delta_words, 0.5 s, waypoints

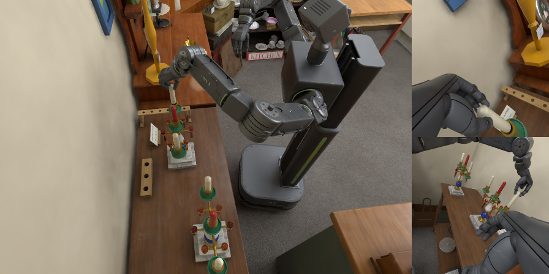R 167 619 911, 15 96 -23, -61 -9 -79, 50, tips 12 8 105, 20 71 106, 5 70 105, -9 34 55, -18 33 50. L -135 601 667, 0 100 9, 96 3 -29, 13, tips 13 -26 105, 21 -51 105, 5 -51 105, -8 -36 47, -18 -35 42. Base. Camera 951, 0 81 58, 100 0 0

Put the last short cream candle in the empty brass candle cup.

R right 0 tipaway 0 open 1t500499500i500499500m500500500l500500500 L down 25 tipaway 0 close 13t501488496i498508497m500505498r500500500l501501501 B500500500
